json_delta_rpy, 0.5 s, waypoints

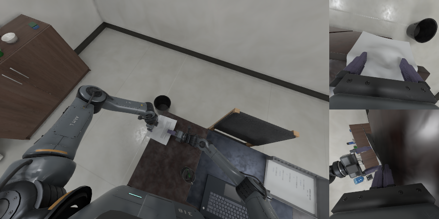R 368 16 787, 16 88 -45, -8 -45 -89, 6. L 392 156 771, 0 0 -100, 98 -17 0, 94. Base. Head 15 69. Camera 214 14 1656, 35 9 -93, 26 -97 0

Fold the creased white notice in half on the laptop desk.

{"right": {"grip": 0.00}, "left": {"position": {"x": -0.4, "y": -2.2, "z": -13.2}, "rotation": {"roll": -0.1, "pitch": 0.1, "yaw": 0.0}}, "head": {"pan": 0.1, "tilt": 0.0}}
